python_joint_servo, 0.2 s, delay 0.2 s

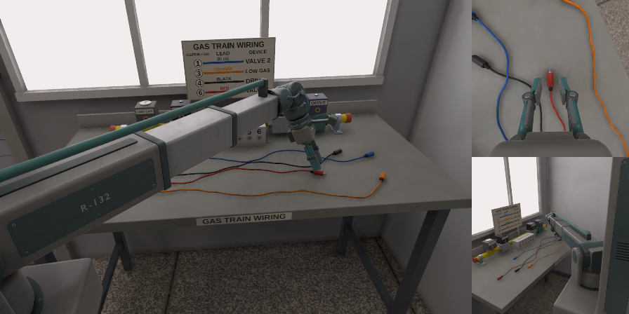R joints 50 88 177 157 -25 -80 73, 512 -693 46, -22 -38 -90, -87 50 0, 32. Torso joints 649. Base. Camera -258 -321 558, 85 -13 -51, -17 -99 -3
arm.servo_j([0.869, 1.535, 0.177, 0.157, -0.435, -1.391, 1.272])
arm.gripper.move(0.032)
torso.move(0.649)
base.move(0.000, 0.000, 0.000)

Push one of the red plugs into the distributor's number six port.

arm.servo_j([0.871, 1.506, 0.178, 0.158, -0.437, -1.364, 1.283])
